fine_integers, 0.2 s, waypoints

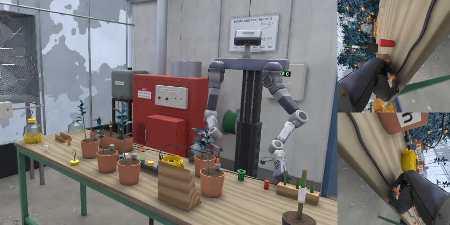R 503 -121 0, 1 -54 -84, 100 1 1, 0, tips 17 36 105, 18 58 107, 6 44 66, -9 41 58, -21 40 53. L 503 480 1, 1 62 -79, -100 3 0, 2, tips 17 -33 107, 18 -58 108, 6 -44 65, -10 -41 58, -21 -40 53. Base. Camera 1935 826 624, -77 -61 -18, -63 78 3
50326,-12065,-41,18882,19019,-5463,0,1713,3593,10479,1843,5812,10716,636,4355,6568,-947,4052,5833,-2115,3961,5331,50314,47997,131,-18105,18592,6282,214,1715,-3347,10683,1833,-5761,10812,638,-4362,6491,-963,-4069,5797,-2147,-4040,5299,0,0,0

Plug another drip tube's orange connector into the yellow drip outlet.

50309,-12079,-185,18873,19024,-5508,50,2058,5619,9270,2318,3760,9301,636,4404,6325,-1045,4172,5596,-2114,4058,5171,50312,48007,-65,-18138,18604,6298,31,2071,-5691,9104,2333,-3611,9213,637,-4361,6326,-972,-4093,5750,-2126,-4066,5194,10,2,-4
